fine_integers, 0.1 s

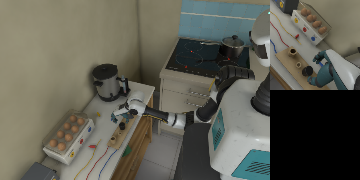R 492 -261 79, 0 0 -100, 100 6 0, 51, tips 15 14 125, 24 80 126, 6 80 125, -10 40 66, -22 39 59. Base. Camera 218 337 945, 20 -70 -69, -97 -22 -6
49220,-26139,7870,21511,22891,23,5083,1534,1403,12474,2374,7977,12552,631,7996,12535,-973,4022,6583,-2151,3937,5940,0,0,0

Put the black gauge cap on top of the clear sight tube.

49200,-26114,7115,21485,22945,36,5126,1547,1374,12474,2371,8000,12553,626,8008,12533,-977,4012,6579,-2170,3937,5885,8,-2,0
